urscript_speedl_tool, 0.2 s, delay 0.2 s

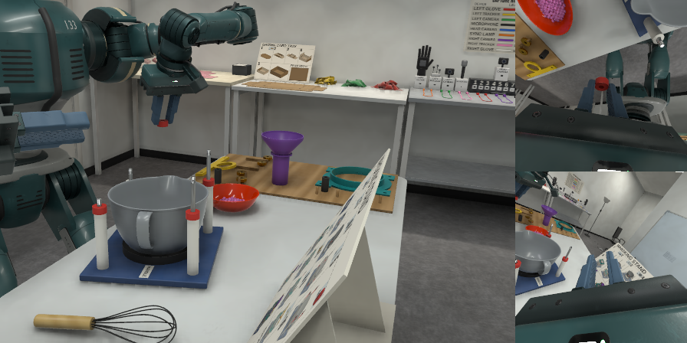R -216 132 579, 79 1 61, 44 -71 -55, 20. L -198 207 1046, -24 91 34, -82 0 -58, 22. Base. Camera 439, 1 29 96, 100 -4 0

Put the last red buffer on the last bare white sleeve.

speedl(in_tool([0.000, 0.000, 0.000, 0.00, 0.00, 0.00]), a=5) # right
rq_move(209) # right
speedl(in_tool([0.159, 0.134, 0.059, 0.28, 0.01, 0.62]), a=5) # left
rq_move(254) # left
set_base([0.000, 0.000, 0.00])
